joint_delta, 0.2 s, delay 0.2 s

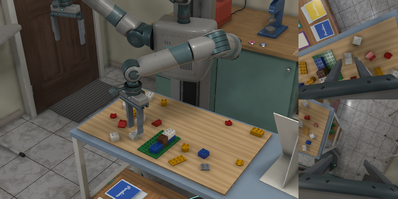R joints -5 126 31 105 -48 100 -149, 421 -433 270, 0 0 -100, 0 -100 0, 128. L joints 117 8 -118 73 -57 78 27, 680 20 56, 0 0 -100, -45 -89 0, 50. Torso joints 531. Base. Camera 1887 647 1009, -78 -36 -52, -41 91 -3

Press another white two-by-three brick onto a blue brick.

L499501501502499496499500 B500500500
